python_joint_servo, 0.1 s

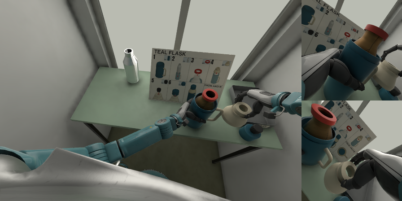R joints 95 67 -113 108 58 -35 39, 504 -305 177, -1 0 -100, 95 33 -1, 59, tips 15 9 124, 24 83 125, 6 83 126. L joints 19 -1 -49 76 -36 -13 125, 479 -147 111, 22 -93 -31, -97 -23 -1, 96, tips 16 0 126, 21 -116 116, 5 -114 123. Torso joints 319. Camera 133 18 642, 55 14 -83, 25 -97 0
right.servo_j([1.667, 1.164, -1.970, 1.879, 1.014, -0.619, 0.687])
right.gripper.move(0.059)
right.move_thumb(0.015, 0.009, 0.124)
right.move_index(0.024, 0.083, 0.125)
right.move_middle(0.006, 0.083, 0.126)
left.servo_j([0.334, -0.016, -0.856, 1.331, -0.627, -0.225, 2.183])
left.gripper.move(0.096)
left.move_thumb(0.016, 0.000, 0.126)
left.move_index(0.021, -0.116, 0.116)
left.move_middle(0.005, -0.114, 0.123)
torso.move(0.319)

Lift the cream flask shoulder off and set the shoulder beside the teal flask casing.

right.servo_j([1.381, 1.086, -1.782, 1.868, 0.607, -0.823, 1.234])
right.gripper.move(0.044)
right.move_thumb(0.017, 0.045, 0.117)
right.move_index(0.022, 0.066, 0.124)
right.move_middle(0.006, 0.066, 0.122)
left.servo_j([0.336, -0.014, -0.859, 1.326, -0.624, -0.228, 2.185])
left.gripper.move(0.085)
left.move_thumb(0.015, -0.049, 0.122)
left.move_index(0.021, -0.102, 0.121)
left.move_middle(0.004, -0.082, 0.125)
